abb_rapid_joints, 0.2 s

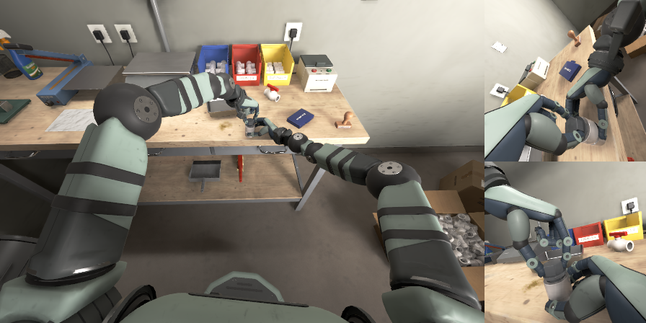R joints 85 21 58 61 -23 -8 -13, 674 20 930, 3 93 -38, 98 4 18, 32, tips 13 15 104, 18 61 105, 3 60 105, -10 57 102. L joints 117 1 27 56 1 -31 -43, 675 24 974, 5 0 -100, -69 73 -3, 10, tips 18 -24 105, 18 -55 105, 5 -38 53, -8 -36 47. Torso joints 701. Camera 130 6 1426, 61 5 -79, 8 -100 0
T_ROB_R: MoveAbsJ [85.0,20.9,57.9,61.3,-22.9,-8.1,-12.6], vmax, fine, tool0;
T_ROB_R: g_MoveTo 32.3;
T_ROB_R: Set_thumb [12.8,15.5,104.4];
T_ROB_R: Set_index [18.0,60.9,105.2];
T_ROB_R: Set_middle [3.5,60.0,104.9];
T_ROB_R: Set_ring [-10.5,57.1,102.0];
T_ROB_L: MoveAbsJ [117.3,0.6,26.7,56.4,1.1,-31.1,-42.6], vmax, fine, tool0;
T_ROB_L: g_MoveTo 10.1;
T_ROB_L: Set_thumb [18.4,-23.7,104.6];
T_ROB_L: Set_index [18.4,-55.0,104.9];
T_ROB_L: Set_middle [5.2,-37.9,52.9];
T_ROB_L: Set_ring [-8.3,-35.7,47.2];
Set_torso [700.9];

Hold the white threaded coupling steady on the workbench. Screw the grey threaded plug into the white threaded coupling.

T_ROB_R: MoveAbsJ [84.9,21.0,57.9,61.3,-23.1,-8.1,-12.6], vmax, fine, tool0;
T_ROB_R: g_MoveTo 17.5;
T_ROB_R: Set_thumb [14.2,40.1,97.4];
T_ROB_R: Set_index [16.9,47.0,101.5];
T_ROB_R: Set_middle [3.4,52.1,102.4];
T_ROB_R: Set_ring [-10.3,53.8,101.3];
T_ROB_L: MoveAbsJ [117.3,0.6,26.7,56.3,1.1,-31.3,-42.7], vmax, fine, tool0;
T_ROB_L: g_MoveTo 0.0;
T_ROB_L: Set_thumb [20.1,-46.7,96.2];
T_ROB_L: Set_index [16.8,-32.5,95.2];
T_ROB_L: Set_middle [5.2,-37.9,52.8];
T_ROB_L: Set_ring [-8.3,-35.0,47.9];
